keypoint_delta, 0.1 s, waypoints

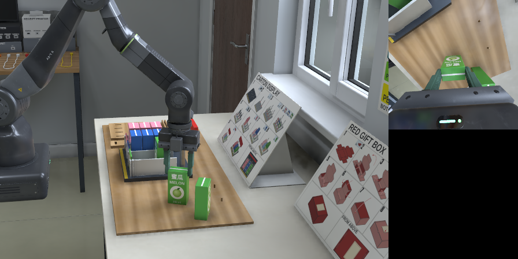R -30 664 1434, 0 100 0, 98 0 -20, 55. Base. Camera 1575, 1 35 94, 100 -2 0

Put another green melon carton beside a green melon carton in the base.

R500460500510500499490500501 B500500500
